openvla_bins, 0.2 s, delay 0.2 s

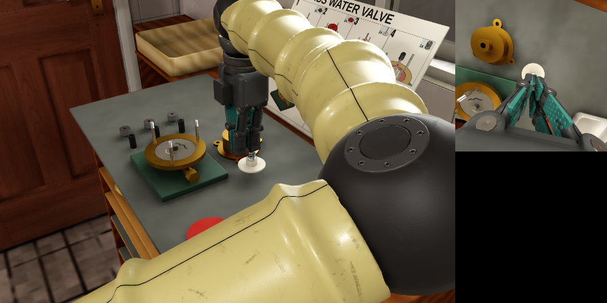R 31 -17 825, 4 84 54, 49 45 -74, 6. Camera 1405, -5 -84 -53

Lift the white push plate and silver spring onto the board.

129 129 129 128 128 128 0
